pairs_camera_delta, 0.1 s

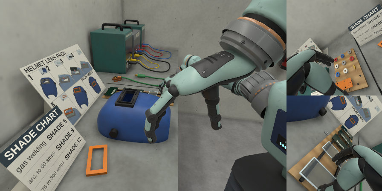R 138 -17 974, -6 87 49, -98 -13 12, 60, tips 13 3 104, 18 75 105, 3 76 105. L 60 46 253, -2 88 48, 98 -7 18, 81, tips 13 10 103, 18 -89 104, 3 -90 105. Base. Camera 497, 3 -88 -48

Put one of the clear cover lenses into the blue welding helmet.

R: position x=+1 y=+1 z=+3 rotation rx=-0.3 ry=+0.0 rz=+0.0 grip=-1 thumb thumb_x=+0 thumb_y=+1 thumb_z=+0 index index_x=+0 index_y=+0 index_z=+0 middle middle_x=+0 middle_y=+1 middle_z=+0 | L: position x=+0 y=+0 z=+0 rotation rx=-0.1 ry=+0.0 rz=+0.0 | base forward=+0 left=+0 turn_left=+0.0
